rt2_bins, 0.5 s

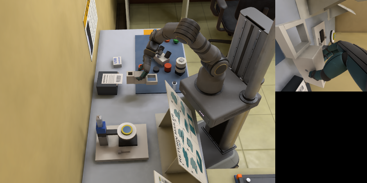R 351 -224 145, 56 -24 -79, 38 92 0, 38, tips 14 12 105, 18 62 105, 3 63 105. Base. Camera 792 702 1225, -27 -59 -76, -89 45 -3

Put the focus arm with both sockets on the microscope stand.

0 196 176 176 128 129 126 182 128 128 128 128 128 128 128 128 128 128 128 128
